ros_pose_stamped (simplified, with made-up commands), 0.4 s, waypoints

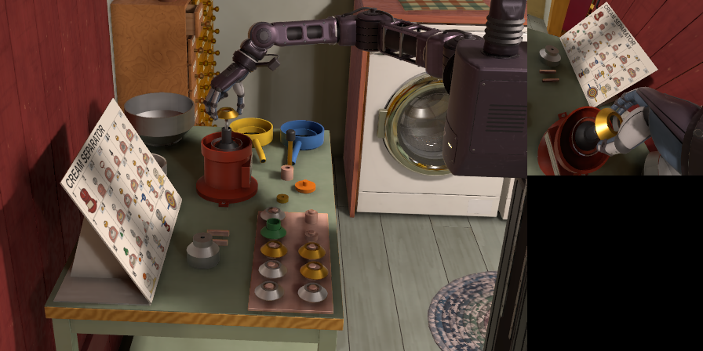R 581 -344 199, 2 1 -100, 86 50 2, 52, tips 12 6 105, 20 71 105, 5 72 106, -8 35 48, -18 35 43. Base. Camera 418 1341 892, 4 -89 -45, -100 -5 2
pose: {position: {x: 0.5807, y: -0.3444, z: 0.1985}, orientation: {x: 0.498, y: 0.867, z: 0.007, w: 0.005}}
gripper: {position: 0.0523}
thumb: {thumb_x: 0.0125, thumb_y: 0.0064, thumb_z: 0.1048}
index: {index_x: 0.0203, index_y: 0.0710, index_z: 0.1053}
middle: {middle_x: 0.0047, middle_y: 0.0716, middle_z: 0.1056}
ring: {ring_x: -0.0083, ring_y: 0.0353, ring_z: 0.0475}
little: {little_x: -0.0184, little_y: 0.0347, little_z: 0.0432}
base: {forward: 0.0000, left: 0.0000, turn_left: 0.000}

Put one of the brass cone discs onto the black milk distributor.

pose: {position: {x: 0.5811, y: -0.3436, z: 0.1514}, orientation: {x: 0.498, y: 0.867, z: 0.003, w: 0.006}}
gripper: {position: 0.0376}
thumb: {thumb_x: 0.0145, thumb_y: 0.0164, thumb_z: 0.1038}
index: {index_x: 0.0198, index_y: 0.0655, index_z: 0.1052}
middle: {middle_x: 0.0048, middle_y: 0.0680, middle_z: 0.1052}
ring: {ring_x: -0.0083, ring_y: 0.0363, ring_z: 0.0465}
little: {little_x: -0.0181, little_y: 0.0348, little_z: 0.0433}
base: {forward: -0.0001, left: -0.0002, turn_left: 0.000}
